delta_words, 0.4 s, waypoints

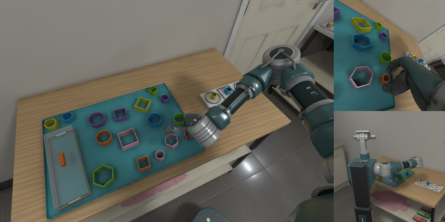R 108 628 357, 1 100 0, 1 0 100, 38, tips 15 20 124, 24 73 126, 7 73 126, -10 41 66, -21 39 60. Base. Camera 1493, 2 80 60, 100 -3 0

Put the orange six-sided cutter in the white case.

R down 12 tipaway 0 close 1t500501500i500500500m500500500r500500500l500500500 B500500500
